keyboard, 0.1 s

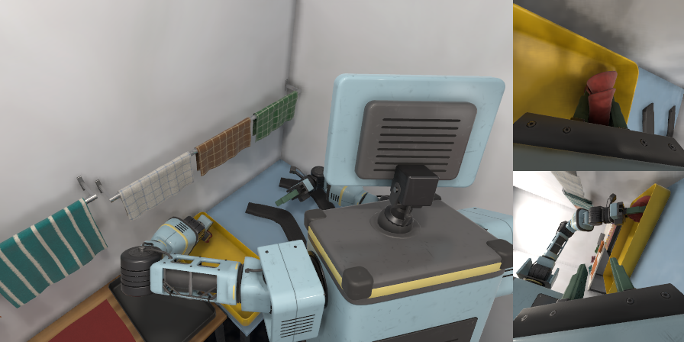R 116 928 790, -77 0 -64, -34 84 42, 41. L -187 1061 742, 5 83 55, 60 -47 64, 23. Base. Camera 1099, 2 70 72, 100 -2 0

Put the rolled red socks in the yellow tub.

L> a3 f2 s2 x1
